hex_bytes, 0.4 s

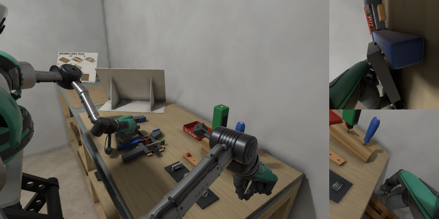R 199 385 353, -1 100 0, 84 0 54, 0, tips 15 41 124, 23 50 125, 6 50 125, -10 41 61, -21 40 54. L -180 474 846, -15 50 85, -98 5 -20, 9, tips 18 -30 107, 18 -64 108, 7 -44 74, -10 -40 66, -22 -40 58. Base. Camera 508, 0 40 92, 100 0 0

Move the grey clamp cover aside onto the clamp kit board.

800800800800800800FFF8008008008008008008008008008008008008008008007097FC78B80C8257EACE17EB86C8017ED793801800800800800800800800800800800800800
